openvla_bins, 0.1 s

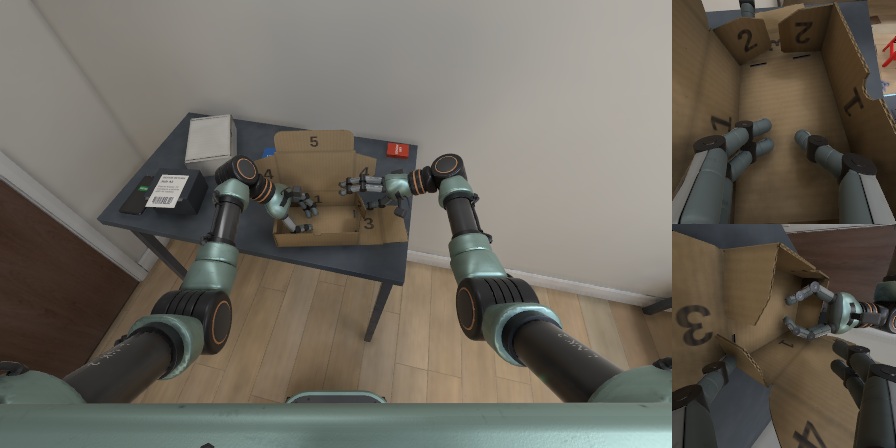R 52 -68 763, -87 19 45, -49 -34 -80, 105, tips 0 -62 146, 12 60 147, -12 60 147. L -73 -12 793, 62 41 67, -12 89 -43, 23, tips 0 20 145, 12 -22 146, -12 -18 146. Base. Head 0 55. Camera 1445, 0 -57 -82

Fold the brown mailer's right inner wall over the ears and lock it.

118 128 128 128 128 128 211 128 128 128 128 128 128 128 128 128 128 128 128 128 128 128 91 128 128 128 128 128 128 128 127 128 128 128 128 128 128
